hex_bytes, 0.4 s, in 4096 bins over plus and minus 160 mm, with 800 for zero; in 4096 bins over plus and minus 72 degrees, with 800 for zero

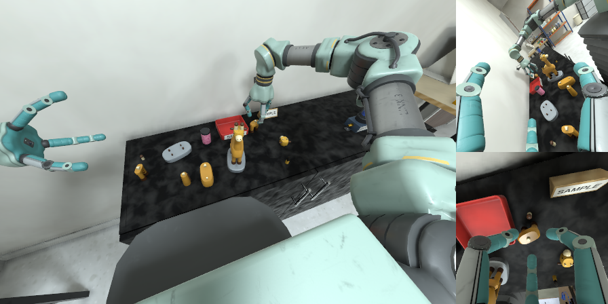R 129 427 551, 0 100 0, 92 0 -39, 54, tips 0 -34 147, 31 18 146, -31 18 146. L -328 246 251, 93 7 36, 34 21 -92, 142, tips 0 82 147, 71 -41 147, -71 -41 147. Base. Camera 508, 0 78 63, 100 0 0

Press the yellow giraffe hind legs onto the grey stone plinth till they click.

8038079047FF80080BBCE8008377E37C87E97E48387E97E4800800800800800800000800800800800800800800800800800800800
